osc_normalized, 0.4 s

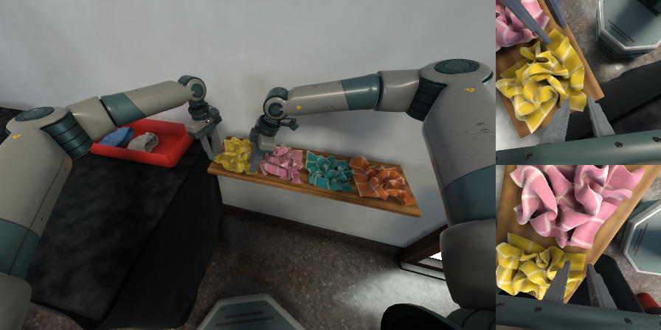R 600 -72 37, 4 25 -97, -100 3 -4, 34. L 679 69 37, -9 -16 -98, -76 64 -3, 36. Base. Head -6 46. Camera 137 -8 524, 69 -7 -72, -10 -100 0

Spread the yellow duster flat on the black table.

[0.004, -0.001, -0.018, 0.000, 0.000, 0.000, 0.47, 0.005, 0.007, -0.020, 0.001, 0.003, -0.070, 0.44, 0.000, 0.000, 0.000, 0.000, 0.000]
